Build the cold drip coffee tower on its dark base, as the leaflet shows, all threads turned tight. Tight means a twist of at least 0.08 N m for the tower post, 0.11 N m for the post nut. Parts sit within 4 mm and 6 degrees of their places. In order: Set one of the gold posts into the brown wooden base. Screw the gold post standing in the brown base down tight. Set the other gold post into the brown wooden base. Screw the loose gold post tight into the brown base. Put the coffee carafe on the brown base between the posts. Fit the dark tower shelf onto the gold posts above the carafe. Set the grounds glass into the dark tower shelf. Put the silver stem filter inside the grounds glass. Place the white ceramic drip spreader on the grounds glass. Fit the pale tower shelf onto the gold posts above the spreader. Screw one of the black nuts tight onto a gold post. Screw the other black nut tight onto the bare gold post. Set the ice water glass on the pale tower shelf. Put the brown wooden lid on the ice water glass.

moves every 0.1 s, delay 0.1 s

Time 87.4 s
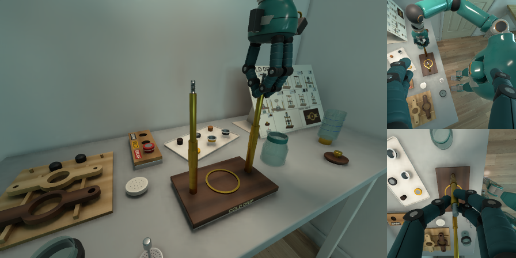C524 R532514332499600501527501404000t500492645i512511646m488506645e595470292 L468418289569572494509483402126t500575645i512426647m488426647e399437260 E491524

R501500499500552500500m500499500
R501500499500552500500t500506497
R501500498499552500500t500507497i500495498m500498499e502497499
R500500498499552500500t500508497i500494498
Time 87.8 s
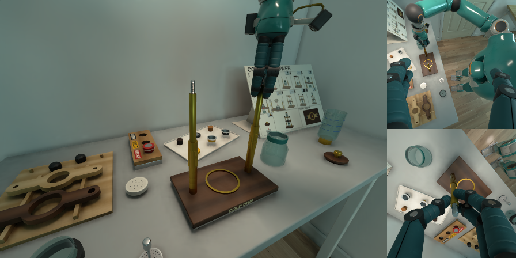C524 R533514332499600501452500412000t500492645i512511646m488505646e596470291 L468418289569572494509483402126t500575645i512426647m488426647e399437260 E491524

R500500498500552500500
R500500497500552500500
R499500497500552500500
R498500497500552501500
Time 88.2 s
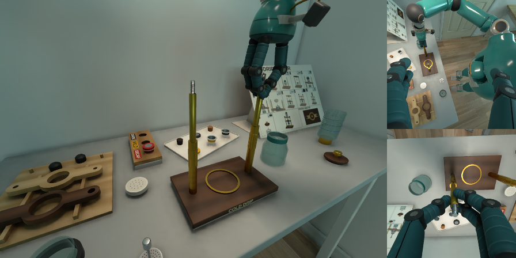C524 R533514331500600501404500472000t500492646i512510646m488505645e596470291 L468418289569572494509483402126t500575645i512426647m488426647e399437260 E491524

R498500497500552501500
R498500498499552501500e500498500
R497500498499552500500
R497500498500552500500
